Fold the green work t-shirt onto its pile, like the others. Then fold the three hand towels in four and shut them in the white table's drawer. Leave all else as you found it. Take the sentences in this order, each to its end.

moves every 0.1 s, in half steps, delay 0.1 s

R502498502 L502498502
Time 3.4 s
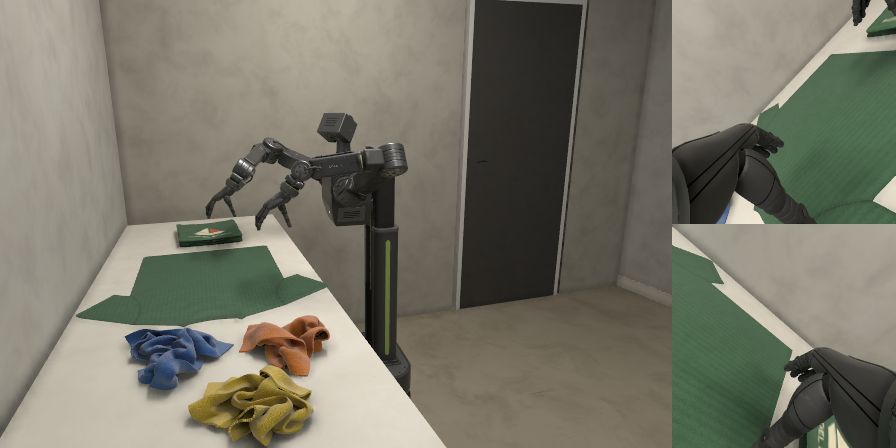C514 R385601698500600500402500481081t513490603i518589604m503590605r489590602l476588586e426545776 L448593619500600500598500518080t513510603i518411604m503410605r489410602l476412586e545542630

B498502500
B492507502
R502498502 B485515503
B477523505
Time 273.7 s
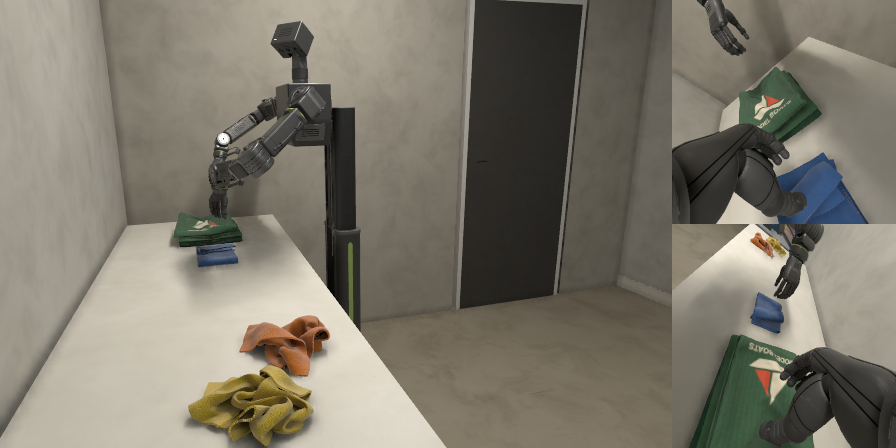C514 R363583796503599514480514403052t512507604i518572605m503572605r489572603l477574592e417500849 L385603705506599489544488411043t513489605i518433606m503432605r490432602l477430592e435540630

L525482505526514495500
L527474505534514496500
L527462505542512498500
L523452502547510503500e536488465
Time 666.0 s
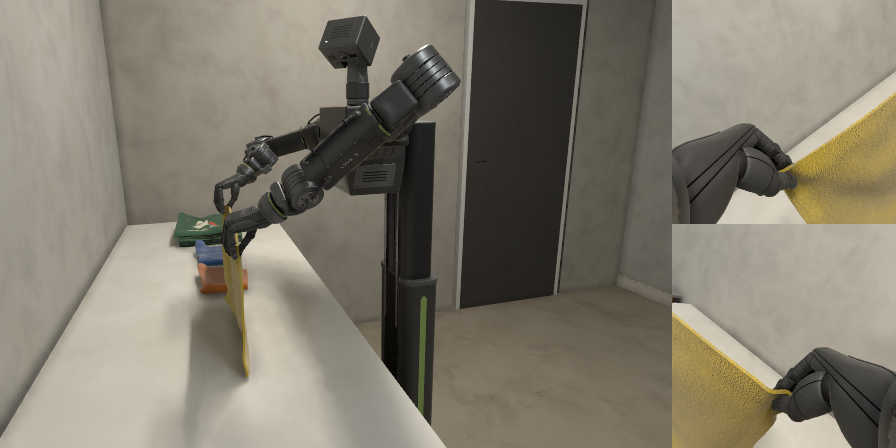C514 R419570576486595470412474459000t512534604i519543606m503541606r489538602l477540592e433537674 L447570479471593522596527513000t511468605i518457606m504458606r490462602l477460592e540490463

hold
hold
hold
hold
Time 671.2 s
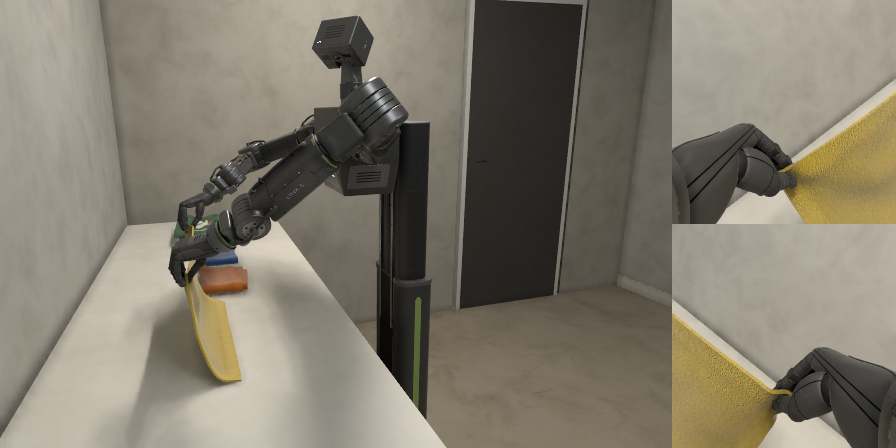C514 R393582569483594469413471460000t512534604i519543606m503541606r489538602l477540592e427541668 L423582472469592522595529513000t511468605i518457606m504458606r490462602l477460592e517503457

R539498513 L538498515 B514500500
R541498514e506500511 L541498514 B515500500
R541498514e506500511 L541498514 B516500500
R540500515e506500511 L541498512 B517500500
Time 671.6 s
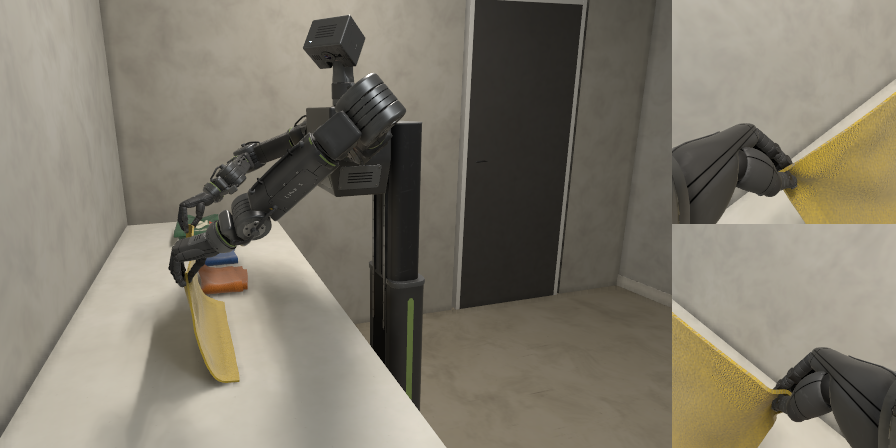C514 R394582569483593469413471460000t512534604i519543606m503541606r489538602l477540592e423542668 L423582472469592522595529513000t511468605i518457606m504458606r490462602l477460592e515502455

R539500513e508504511 L540498515 B516500500
R539498513e508504509 L540498515 B516500500
R539498513e508506509 L540498515 B515500500
R537498513e506504509 L537498513 B514500500
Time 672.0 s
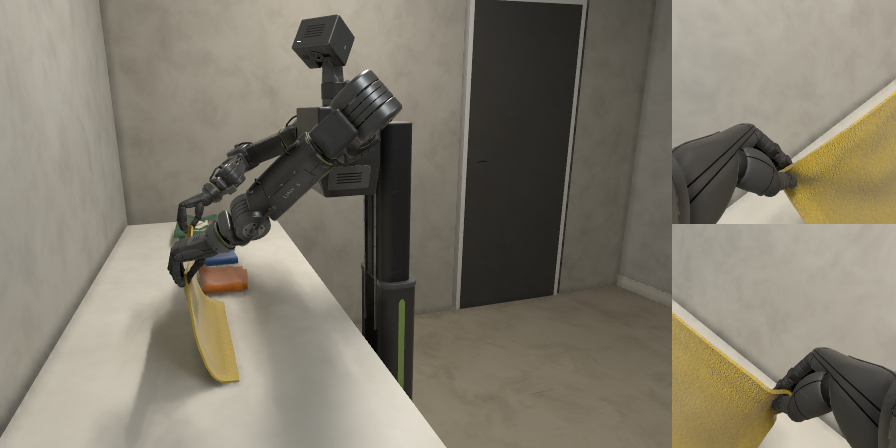C514 R393582569483594469413471460000t512534604i519543606m503541606r489538602l477540592e417543668 L422582472469592522595529513000t511468605i518457606m504458606r490462602l477460592e514500453

R533500512e505504507 L533498512 B512500500
R529500511 L531498510 B510500500
R526500509 L526498509 B509500500
R522498508 L522498506 B507500500
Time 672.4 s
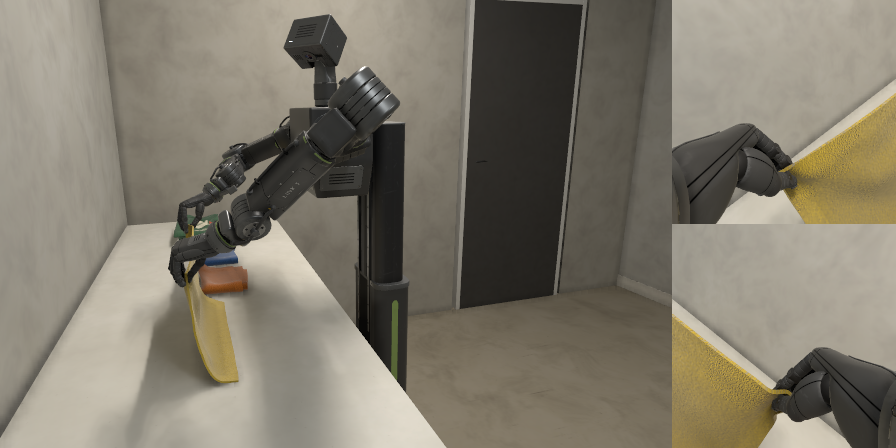C514 R394582569483594469413471460000t512534604i519543606m503541606r489538602l477540592e413543668 L422582472469592522595529513000t511468605i518457606m504458606r490462602l477460592e513499453

R516498507 L515498505 B505500500
L511498504
hold
R505498503
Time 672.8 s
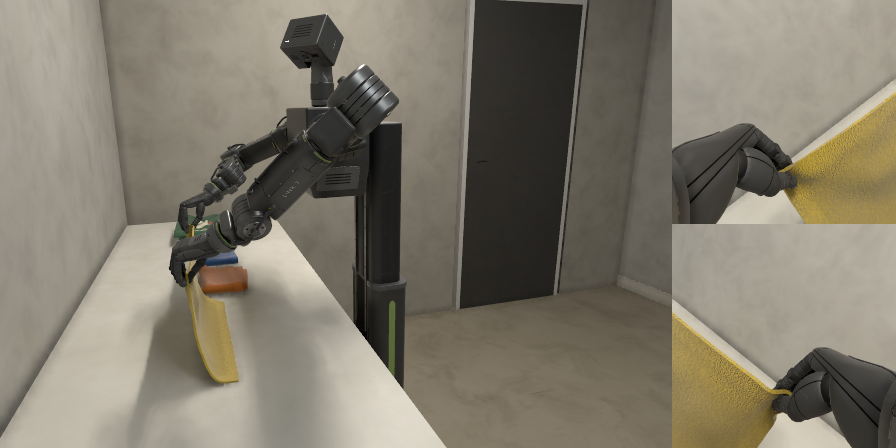C514 R394582569483594469413471460000t512534604i519543606m503541606r489538602l477540592e412544667 L423582472469592522595529512000t511468605i518457606m504458606r490462602l477460592e512498452

hold
hold
hold
hold
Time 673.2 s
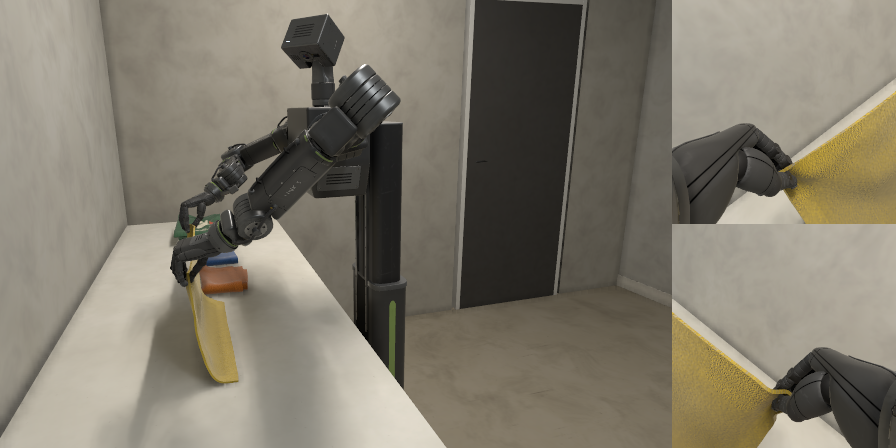C514 R394582569483594469413471460000t512534604i519543606m503541606r489538602l477540592e412544668 L423582472469592522595529512000t511468605i518457606m504458606r490462602l477460592e512498452

hold
hold
hold
hold
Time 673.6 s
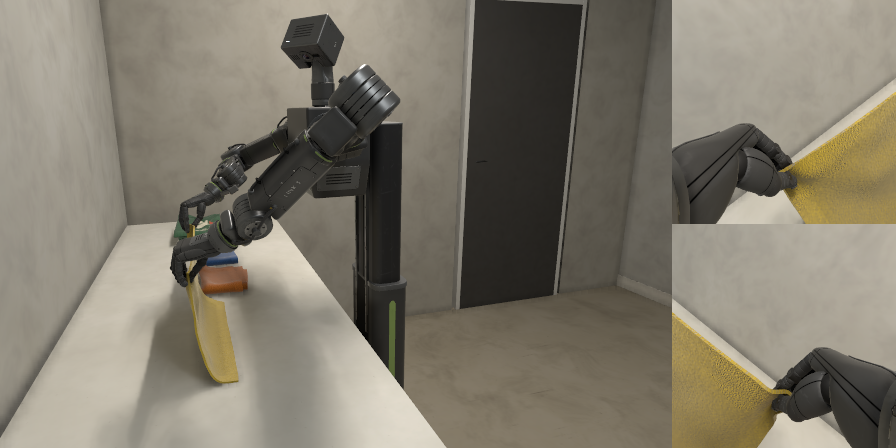C514 R394582569483594469413471460000t512534604i519543606m503541606r489538602l477540592e412544668 L423582472469592522595529512000t511468605i518457606m504458606r490462602l477460592e512498452

hold
hold
hold
hold
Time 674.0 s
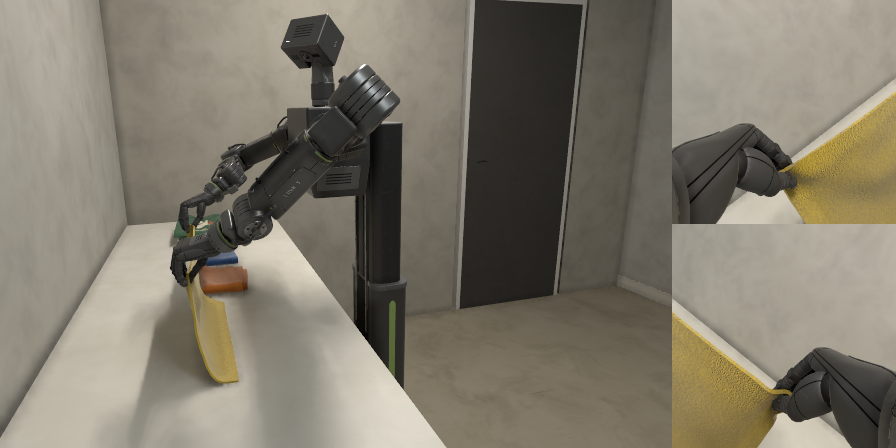C514 R394582569483594469413471460000t512534604i519543606m503541606r489538602l477540592e412544668 L423582472469592522595529512000t511468605i518457606m504458606r490462602l477460592e512498452

hold
hold
hold
hold
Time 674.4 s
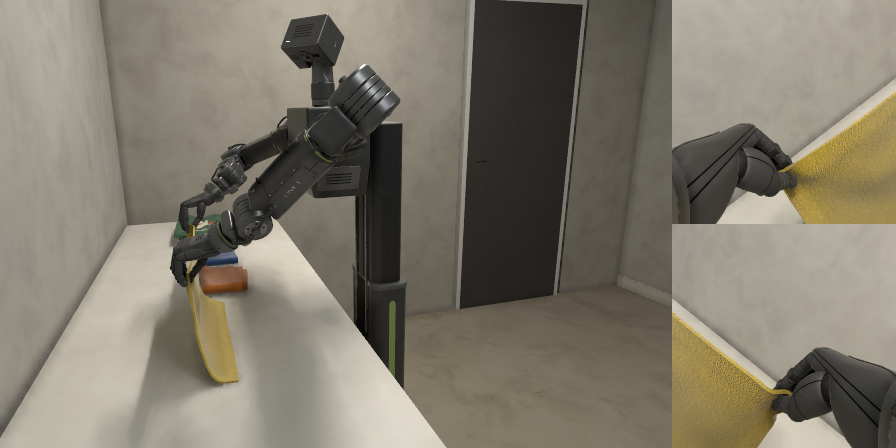C514 R394582569483594469413471460000t512534604i519543606m503541606r489538602l477540592e412544668 L423582472469592522595529512000t511468605i518457606m504458606r490462602l477460592e512498452

hold
R502506502 L502504502
R502514502 L502512502
R502524502498500502500 L502524502498500502500
R500532502499500504500 L502534502499500504500
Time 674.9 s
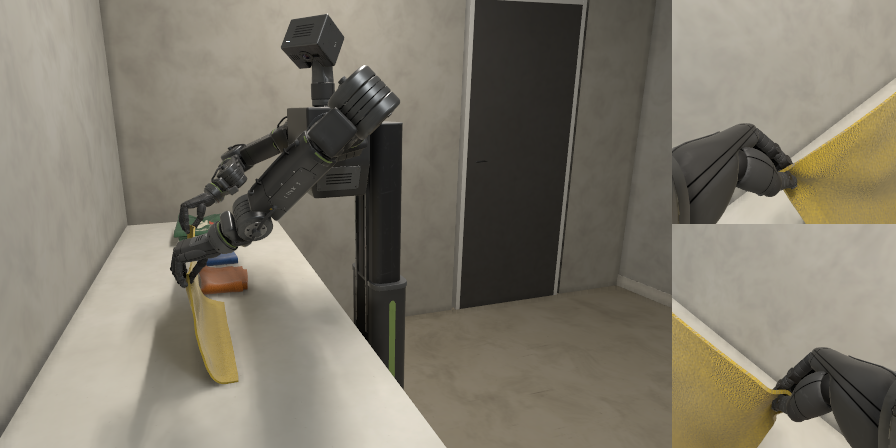C514 R395583569483594469413471460000t512534604i519543606m503541606r489538602l477540592e412544667 L423583472469592522595529512000t511468605i518457606m504458606r490462602l477460592e512499452

R500542502497500505500 L502544502499500506500
R498550502497500505500 L500548500499500506500
R498554502497500507500 L498552500499500506500
R496554503497500507500 L496552499497500507500
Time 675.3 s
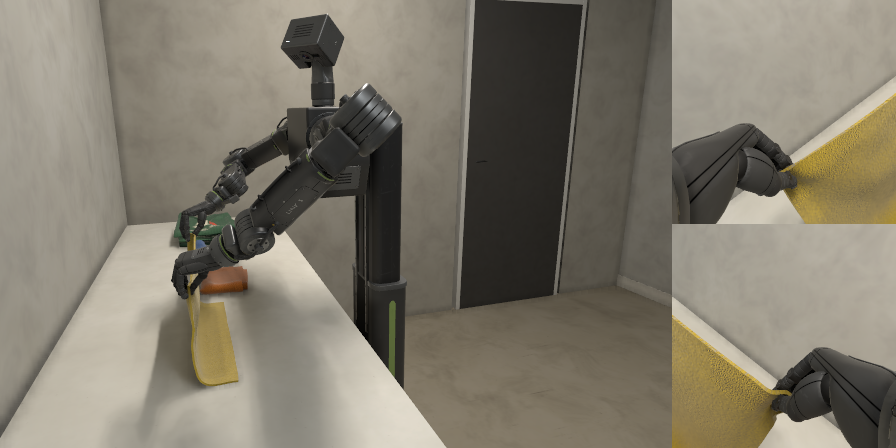C514 R394589569481593468414468460000t512534604i519543606m503541606r489538602l477540592e414548668 L423590472466592522594532512000t511468605i518457606m504458606r490462602l477460592e513507451

R496552501497500507500e509522494 L497552496497498507500
R494550499497500507500 L497548494497498507500
R489546498497500505500 L493546493499498506500
R481544496497500505500 L483542495499500506500
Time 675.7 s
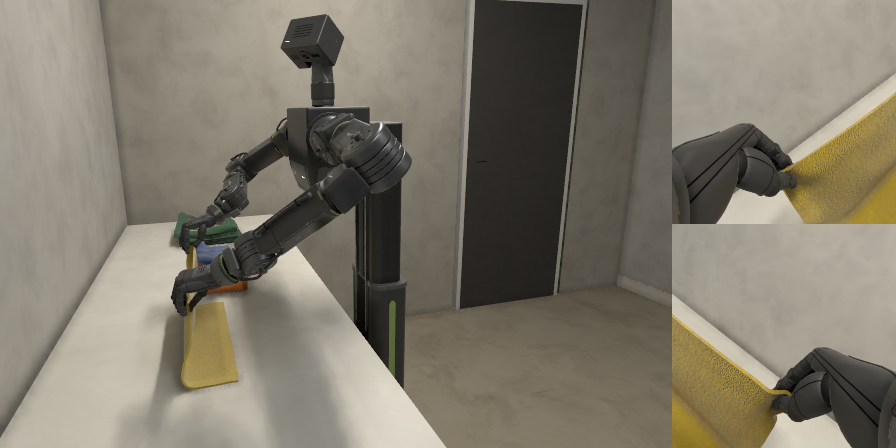C514 R393599569477592467415465461000t512534604i519543606m503541606r489538602l477540592e416552667 L422599471463591521593535512000t511468605i518457606m504458606r490462602l477460592e519524451

R472544493497500505500 L473542495499500506500
R464542491497500507500 L462540493497500507500
R457538490497500507500 L457538490497500507500
R453536489497500507500 L453536489499500506500
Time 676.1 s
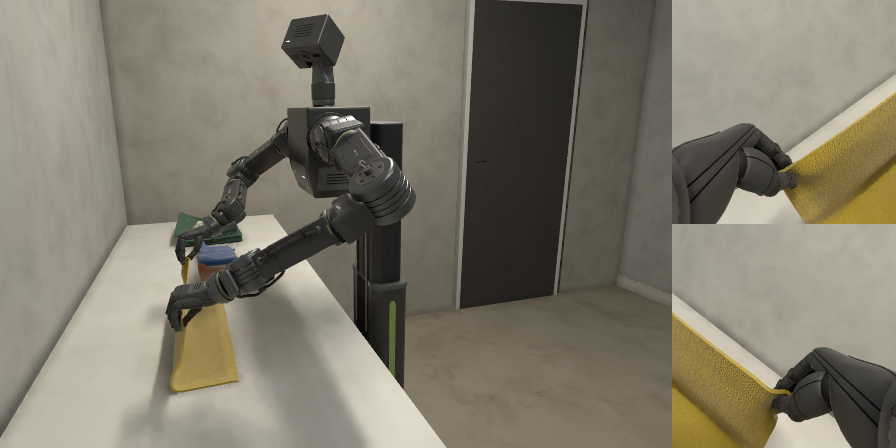C514 R389606567475590465416462461000t512534604i519544606m503541606r489538602l477540592e417556665 L418606470460589521592538513000t511468605i518457606m504458606r490462602l477460592e520538454

R453532489497502505500 L453532489499500506500
R453528487497500505500e491508475 L453528489499500506500
R449526487497500505500e488506472 L448524486
R442522485497500505500 L444522484499500504500
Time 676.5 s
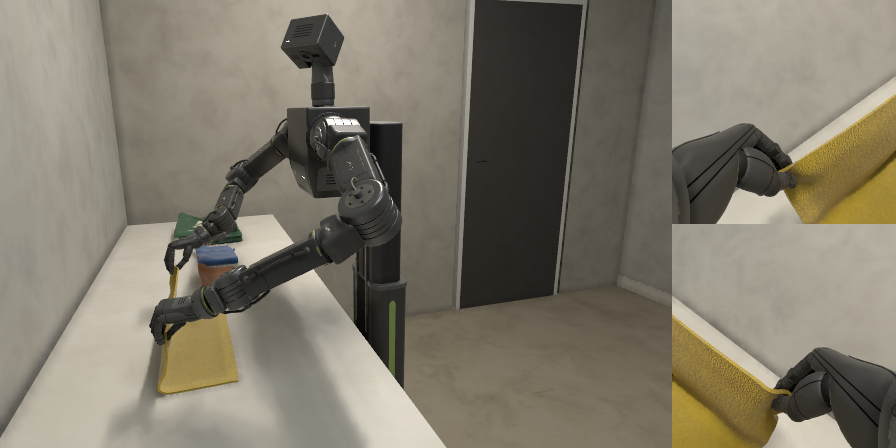C514 R381612565472589464417459462000t512534604i519544606m503541606r489538602l477540592e416559661 L410612468457588520590542512000t511468605i518457606m504458606r490462602l477460592e515548456

R438522485 L439520481499500504500
R440518483499500504500 L442518485499500504500
R451514487 L451514487499500504500
R466508492499500504500 L466510490
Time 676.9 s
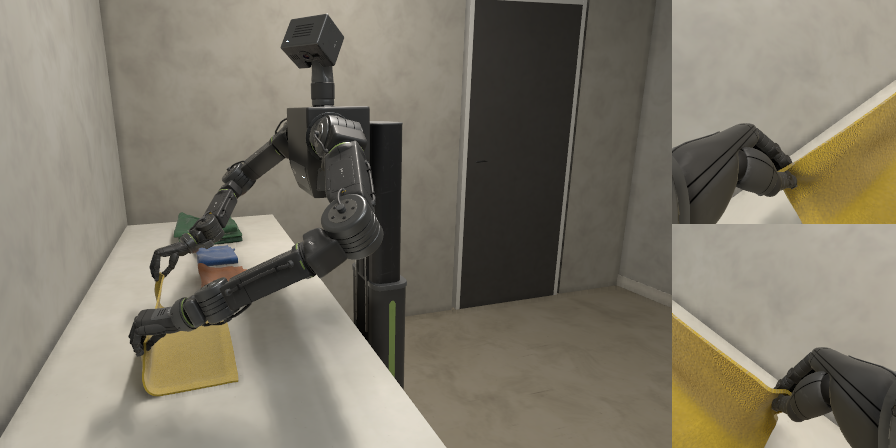C514 R370616562470588463418456463000t512534604i519544606m503541606r489538602l477540592e414560656 L399616465455587521589544512000t511468605i518457606m504458606r490462602l477460592e506555458

R490502500 L489504498498500502500
R513498506 L513496504
R537494513e507500515 L537492513
R552492518e510500522 L554490516
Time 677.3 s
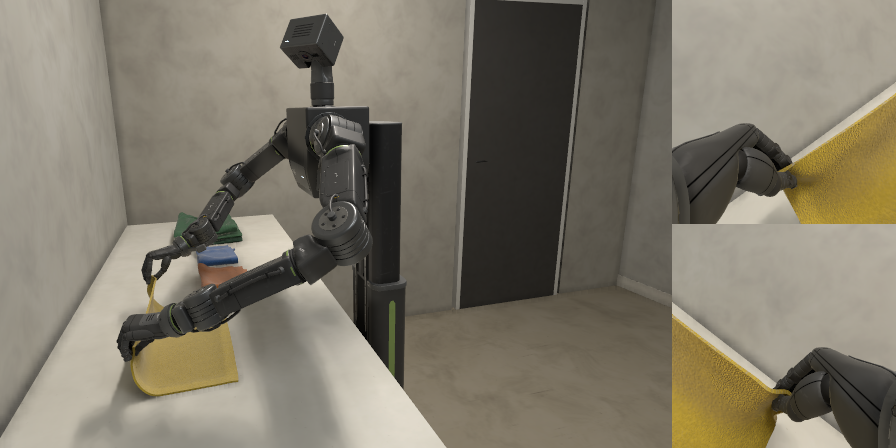C514 R367617561469587463419455463000t512534604i519544606m503541606r489538602l477540592e414561655 L396617464454586520589545512000t512468605i518457606m504458606r490462602l477460592e503557460

R563490520e514500528 L565490520
R567492522e517502527 L567492522
R565496520e519506525 L565494520
R561500521e519506523 L561498521
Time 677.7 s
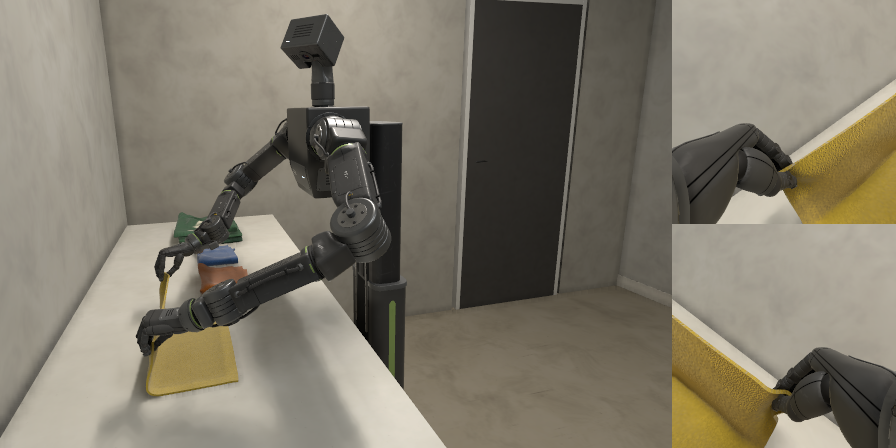C514 R376616563468587463419455463000t512534604i519544606m503541606r489538602l477540592e416561659 L405616466453586520588545512000t512468605i518457606m504458606r490462602l477460592e513556459

R559504519e518508519 L559504519
R557508520 L557508520
R556512518 L554512518
R554514518 L554514518
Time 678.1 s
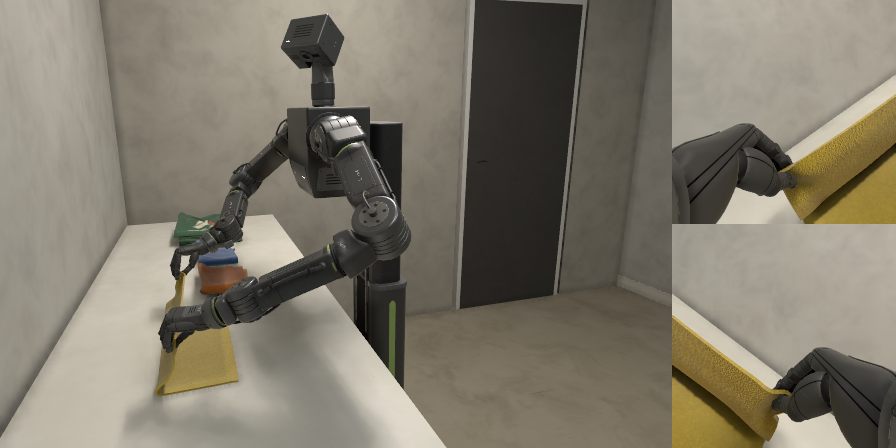C514 R386616566468587463419455463000t512534604i519544606m503541606r489538602l477540592e419562663 L415616469453586520588545512000t512468605i518457606m504458606r490462602l477460592e522556462

R552516518 L552516518
R550520517 L552518516
R548524515 L548524515
R543528514e517514505 L545528514
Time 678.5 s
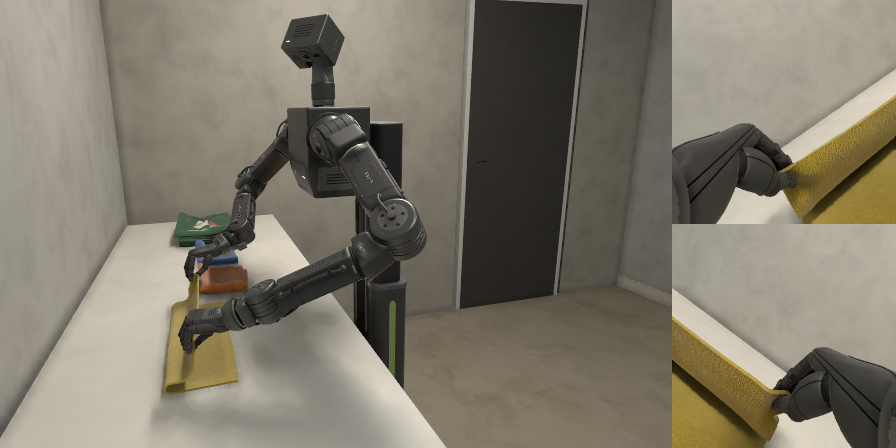C514 R394618569468587463419455463000t512534604i519544606m503541606r489538602l477540592e423564665 L423619472453586520588545512000t511468605i518457606m504458606r490462602l477460592e530558466

R537530513e515514501 L539530511e533532545
R531530512e514512499 L532530510e526532542
R524526510e512512500 L524524508
R518520507 L518518507
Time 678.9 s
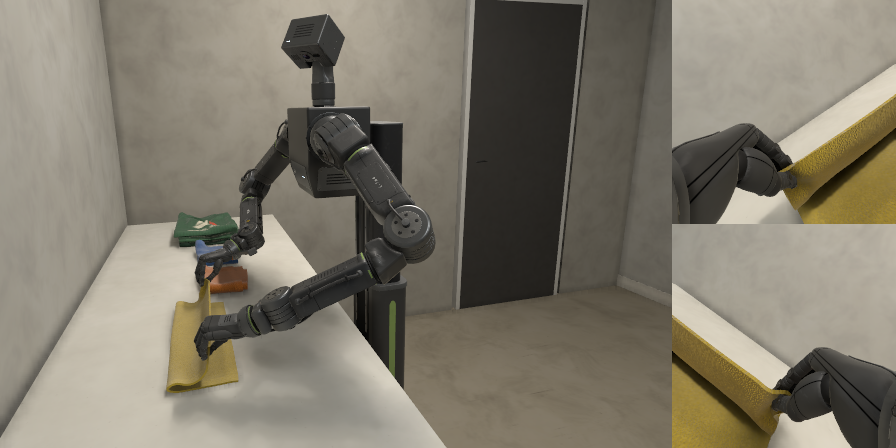C514 R401624571468587463419455463000t512534604i519544606m503541606r489538602l477540592e426567666 L430624474453586520588545512000t511468605i518457606m504458606r490462602l477460592e536563473

R511512504 L511510504
hold
hold
hold
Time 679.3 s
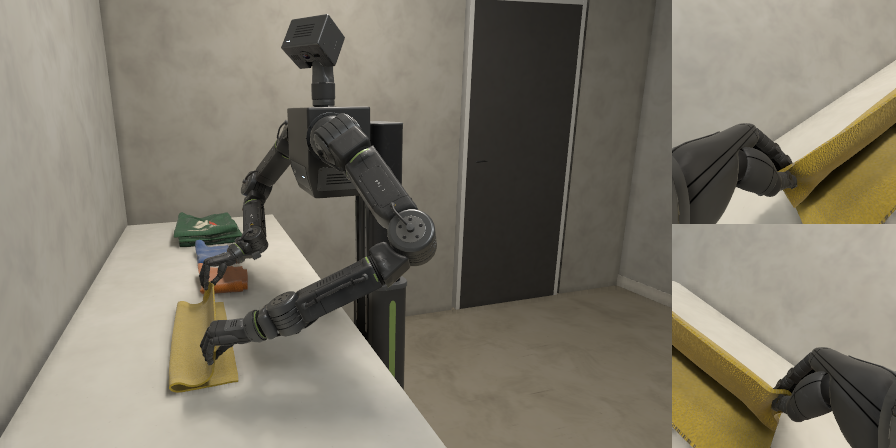C514 R403627572469587463419455463000t512534604i519544606m503541606r489538602l477540592e428568665 L432626474453586520588545512000t512468605i518457606m504458606r490462602l477460592e538565476

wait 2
R505506503 L505508503
R507516505 L507518505
R509524506 L509524506
R509526506 L511526506
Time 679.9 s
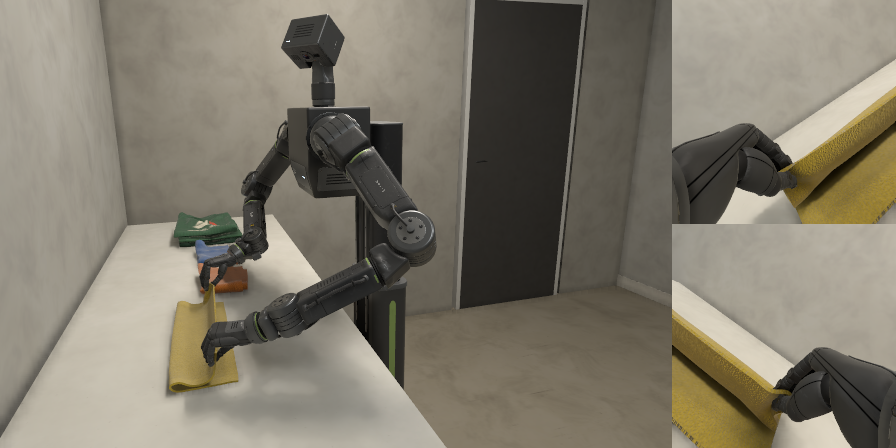C514 R404628572469587463419455463000t512534604i519544606m503541606r489538602l477540592e428569665 L433628475453586520588545512000t512468605i518457606m504458606r490462602l477460592e538566477

R509526506 L511526506
R509526506 L511526506
R511526506 L511526504498500500500
R509526506t507538475 L511526504t507459474
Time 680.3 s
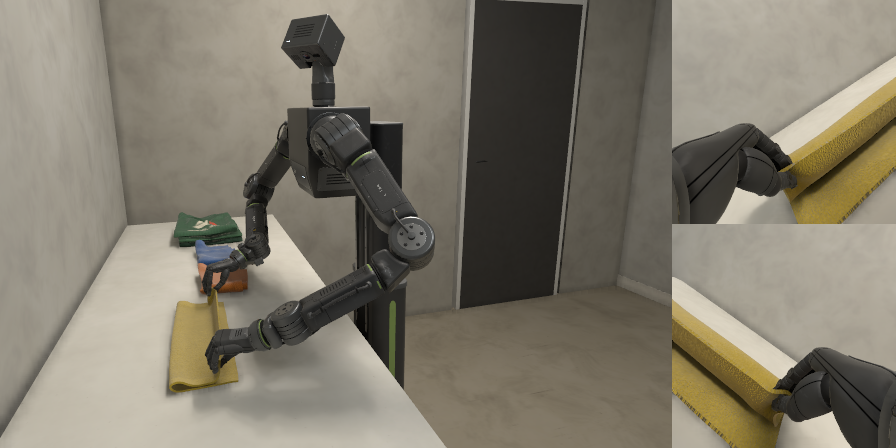C514 R405632572468587463419455463000t512534604i519544606m503541606r489538602l477540592e430571665 L434632475453586520588545512000t512468605i518457606m504458606r490462602l477460592e538570482

R507518505t505531483i497482491m501491494r500503500l499503500 L507518505t506467482i498517492m500510494r500497500l500497500
Rt503512495i499495497m501500497r500507500l500505500 L505510503t503486494i499505497m500501497r500493500l500494500
Rt501498500i499504499m500507499r499512501l499509501 Lt501500499i500496500m500495499r500488501l500491500
Rt500495500i499505499r500507500l500507500 Lt501503499i500495499m500494499r500493500l500494500
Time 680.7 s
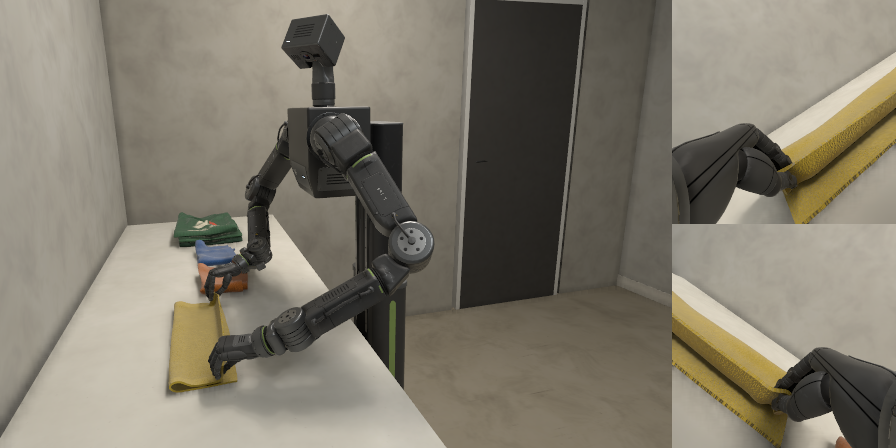C514 R406636573468587463419455463000t512534604i519544606m505543606r489540602l477542591e431572664 L435636476453586520588545511000t512468605i518456606m504457606r490459602l477458592e538573485

Rt500494501i498503499m499506499r500505500l500505500 Li499496500r500495500l500495500
Rt500495500l500503500 Lt501503500i499497499l500497500
Rt500498500i499500500m500501500l500502500 Lt500501500i500499500
Rt500497500i500502500m500502500r500503500l500504500 Lt500503500i500497500m500497500r500497500l500496500
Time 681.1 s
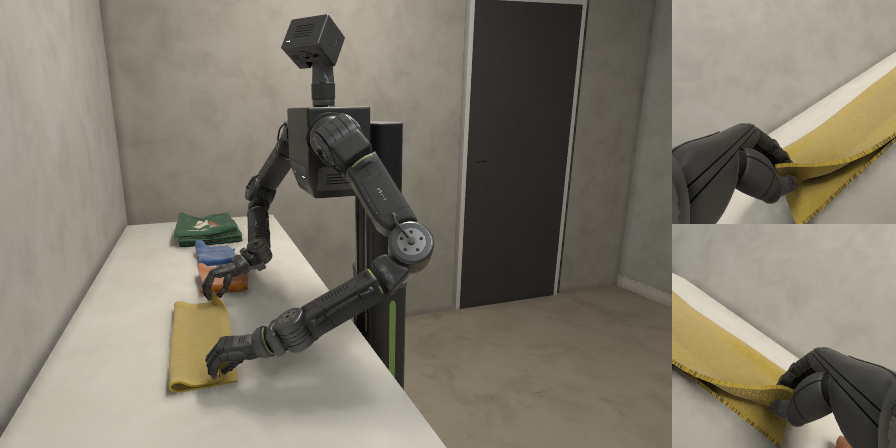C514 R406636573469587463419455463007t512530604i518549605m503550605r489549602l477549592e431572664 L435636476453586520588545511007t513470604i517451605m504451605r490451602l477450592e538573485

Lr500497500
Rt500497500i500504500m500503500r500504500l500505500 Lt500504500i500497500m500497500r500496500l500496500
Rt500496500i500504500m500504500r500504500l500504500 Lt500504500i500497500m500497500r500496500l500496500
Lm500497500
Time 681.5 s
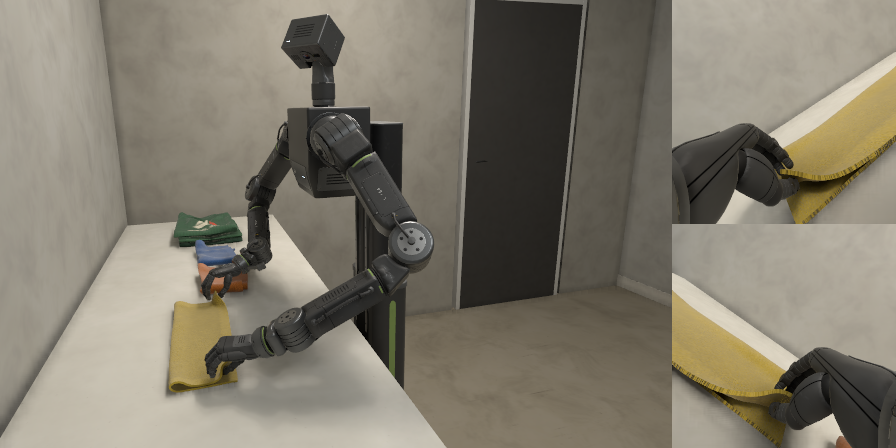C514 R406636573469587463419455463011t512527604i517551605m503551605r489551602l477553592e431572664 L435636476453586520588545511011t513473604i517448605m504448605r490449602l477447592e538573485

Li500498500
Rt500497500i500503500m500503500r500503500l500503500 Lt500503500i500497500m500497500r500497500l500497500
Rt500497500i500503500r500503500l500503500 Lt500503500i500496500m500497500r500497500l500497500
Li500497500
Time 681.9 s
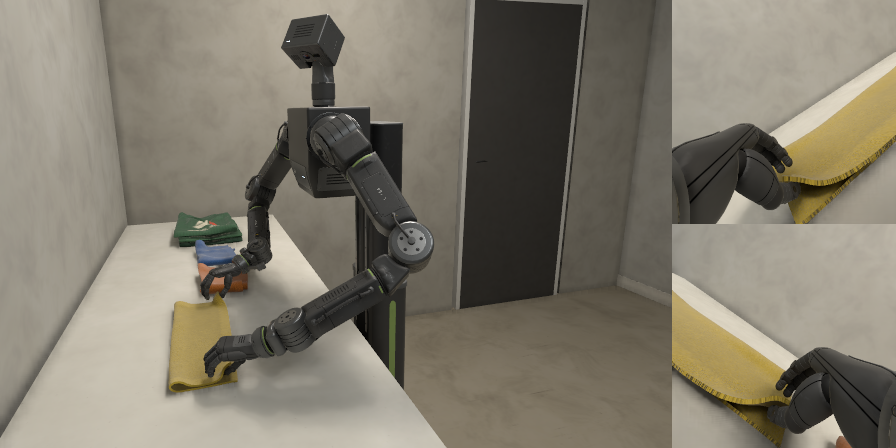C514 R406636573469587463419455463020t512523604i517556605m503556605r489556602l477557592e431572664 L435636476453586520588545511020t512477604i517445605m504444605r490444602l477442592e538573485

hold
Rt500497500i500503500m500503500r500503500l500503500 Lt500503500i500497500m500497500r500497500l500497500
Rt500497500i500503500m500504500r500504500l500504500 Lt500504500m500497500r500497500l500497500
Lr500497500
hold
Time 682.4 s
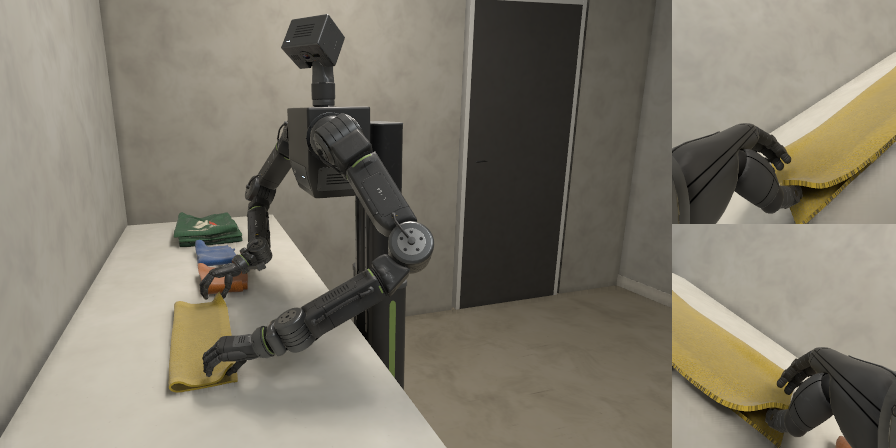C514 R406636573469587463419455463027t512520604i517559605m503559605r489560602l476561592e431572664 L435636476453586520588545511027t512480604i517441605m504441605r490440602l477439592e538573485

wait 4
R502500502t501499500i500501500 L502498502i500499500m500499500l500499500
R509498504 L509498502
R518498507 L517496505r500499500
R529494511e505500507 L530494506
R539492513t500498500i500501500m500501500r500501500l500501500e508500511 L540490509t500501500i500499500m500499500r500499500l500499500
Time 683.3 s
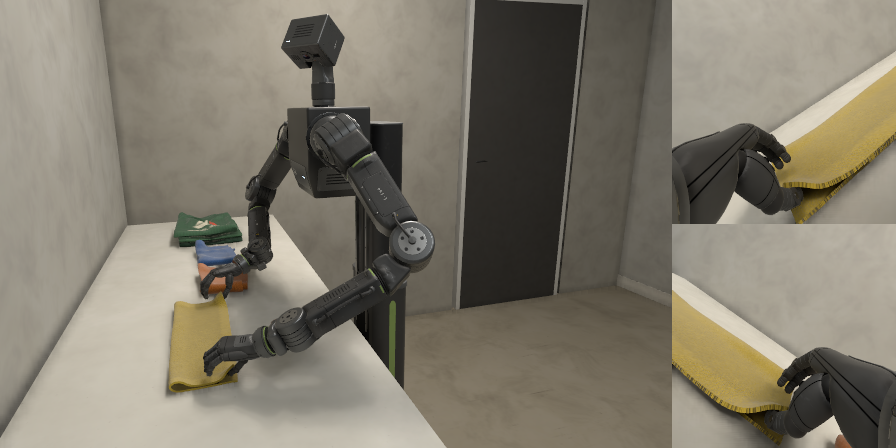C514 R407636573469587463419455463030t513518604i517561605m503561605r489561602l476563592e431572664 L436636476453586520588545511031t512482604i518439605m504439605r490439602l477437592e539573486

R542488518e511498514 L547488511r500499500
R543484520t500498500i500502500m500502500r500502500l500502500e512494518 L547482511t500502500i500498500m500498500r500498500l500498500
R530478521502496498500 L536478507497504496500
R520472519505492493500t500498500i500502500m500502500r500502500l500503500 L522472506496510491500t501503500i500498500m500498500r500498500l500497500
